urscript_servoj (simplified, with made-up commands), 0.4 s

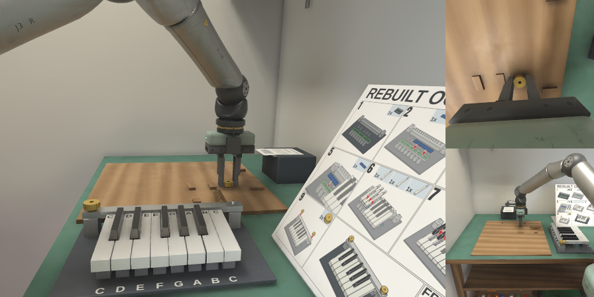R joints 72 53 26 76 -25 57 -42, 381 -529 24, 0 0 -100, 0 -100 0, 24. Torso joints 520. Base. Camera -345 -347 262, 95 -22 -21, -21 -98 4
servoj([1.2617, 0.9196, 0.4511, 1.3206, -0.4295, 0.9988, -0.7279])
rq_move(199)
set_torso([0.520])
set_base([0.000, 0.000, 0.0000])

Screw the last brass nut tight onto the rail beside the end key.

servoj([1.3057, 0.8251, 0.4806, 1.3522, -0.4025, 1.0631, -0.8000])
rq_move(255)
